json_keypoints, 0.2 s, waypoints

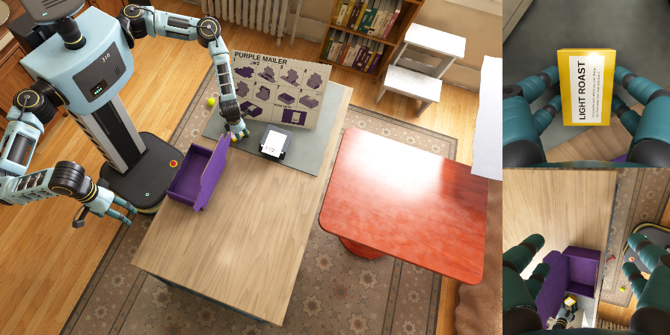R 476 -351 1123, 25 7 -97, -93 -25 -26, 86, tips 19 -51 131, 19 51 131, -19 51 131, -19 -51 131. L 519 243 814, 7 16 -98, 93 -37 0, 48, tips 19 32 130, 19 -32 131, -19 -32 131, -19 33 131. Base. Camera 938 -406 2094, -20 38 -90, 84 55 5
{"right": {"points": [445.9, -358.6, 1238.8, 525.6, -337.4, 1136.8, 427.2, -364.2, 1109.1], "thumb": [18.6, -50.9, 130.9], "index": [18.6, 51.0, 131.0], "middle": [-18.6, 50.9, 131.0], "ring": [-18.6, -51.3, 131.1]}, "left": {"points": [511.4, 223.7, 931.9, 551.0, 230.5, 813.8, 487.7, 255.6, 813.7], "thumb": [18.7, 32.3, 130.4], "index": [18.6, -32.0, 130.7], "middle": [-18.6, -31.7, 130.6], "ring": [-18.6, 32.7, 130.6]}, "base": [0.0, 0.0, 0.000]}

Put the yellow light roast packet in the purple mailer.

{"right": {"points": [446.0, -358.5, 1238.9, 525.8, -337.2, 1137.0, 427.3, -364.0, 1109.2], "thumb": [18.6, -51.5, 130.5], "index": [18.6, 51.5, 130.5], "middle": [-18.6, 51.2, 131.0], "ring": [-18.6, -51.4, 130.9]}, "left": {"points": [510.9, 223.5, 939.2, 543.5, 233.0, 821.1, 494.1, 252.7, 821.0], "thumb": [18.7, 17.4, 127.1], "index": [18.6, -6.1, 123.9], "middle": [-18.6, -6.9, 123.8], "ring": [-18.6, 7.7, 124.0]}, "base": [0.0, -0.1, 0.000]}
